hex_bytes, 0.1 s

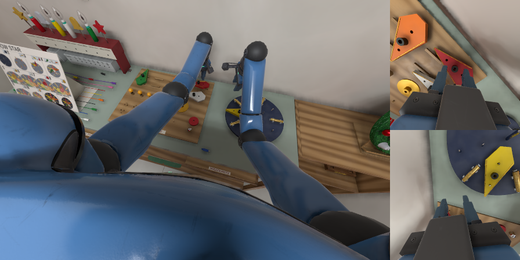R 215 525 529, 0 96 29, 4 28 -96, 38. L 24 597 657, -9 100 5, 94 6 33, 38. Base. Camera 661, 0 89 45, 100 0 0

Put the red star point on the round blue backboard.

80080080080080080097E80380184B80080080098F800800800
